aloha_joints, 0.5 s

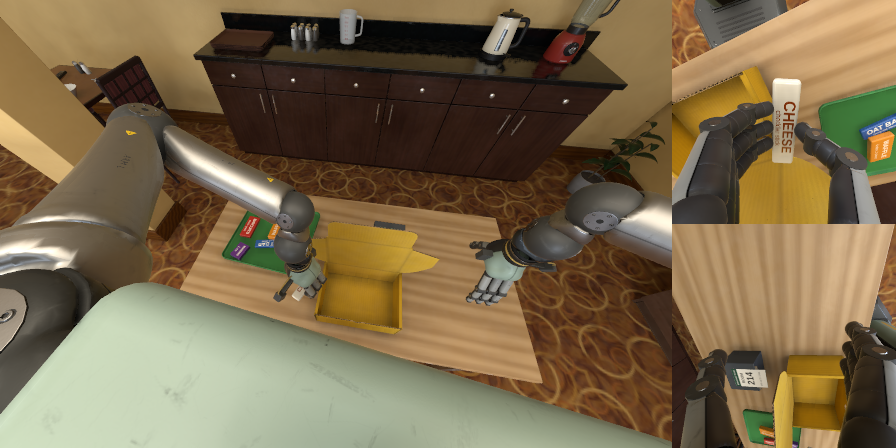R joints 87 62 -98 125 -77 -13 -35, 441 -282 237, 13 2 -99, -99 -10 -13, 126, tips 0 -75 145, 23 74 147, 0 74 147, -23 74 147. L joints 85 37 -115 135 -72 -23 75, 314 162 166, 1 0 -100, 34 94 1, 22, tips 0 21 145, 23 -20 147, 0 -19 146, -23 -19 147. Torso joints 867. Base. Head 16 56. Camera 123 19 801, 53 15 -83, 27 -96 0
[1.489, 0.653, -2.012, 2.350, -1.258, -0.402, 1.309, 0.18, 0.000, 0.021, 0.145, 0.023, -0.020, 0.147, 0.000, -0.019, 0.146, -0.023, -0.019, 0.147, 1.523, 1.090, -1.713, 2.180, -1.349, -0.235, -0.605, 1.00, 0.000, -0.075, 0.145, 0.023, 0.074, 0.147, 0.000, 0.074, 0.147, -0.023, 0.074, 0.147, 0.867, 0.000, 0.000, 0.000, 0.271, 0.979]

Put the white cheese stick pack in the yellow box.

[1.432, 0.267, -2.048, 2.084, -1.186, -0.411, 1.852, 0.06, 0.000, 0.001, 0.137, 0.023, -0.009, 0.143, 0.000, -0.009, 0.143, -0.023, -0.009, 0.143, 1.524, 1.089, -1.712, 2.184, -1.351, -0.235, -0.600, 1.00, 0.000, -0.075, 0.145, 0.023, 0.074, 0.147, 0.000, 0.074, 0.147, -0.023, 0.074, 0.147, 0.867, 0.000, 0.000, 0.000, 0.270, 0.979]
